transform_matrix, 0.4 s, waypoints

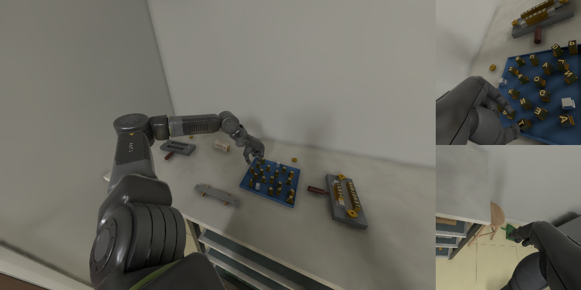R 319 -388 241, 0 0 -100, 100 0 0, 96, tips 15 -12 123, 21 106 124, 4 106 125, -13 107 122, -28 104 102. L 458 397 73, 0 0 -100, -90 45 0, 9, tips 15 -30 124, 15 -64 126, 7 -44 74, -10 -40 66, -22 -39 60. Base. Head 56 32. Camera 83 74 503, 43 70 -57, 82 -57 -7
right matrix: -0.002 1.000 -0.001 0.319 1.000 0.002 0.000 -0.388 0.000 -0.001 -1.000 0.241; gripper: 0.096; thumb: 0.015 -0.012 0.123; index: 0.021 0.106 0.124; middle: 0.004 0.106 0.125; ring: -0.013 0.107 0.122; little: -0.028 0.104 0.102
left matrix: -0.446 -0.895 -0.003 0.458 -0.895 0.446 -0.002 0.397 0.003 0.001 -1.000 0.073; gripper: 0.009; thumb: 0.015 -0.030 0.124; index: 0.015 -0.064 0.126; middle: 0.007 -0.044 0.074; ring: -0.010 -0.040 0.066; little: -0.022 -0.039 0.060
base: 0.000 0.000 0.000
head: 0.969 0.561

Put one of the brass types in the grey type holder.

left matrix: -0.799 -0.602 -0.003 0.460 -0.602 0.799 0.002 0.397 0.001 0.004 -1.000 0.074; index: 0.015 -0.063 0.125; little: -0.021 -0.039 0.060
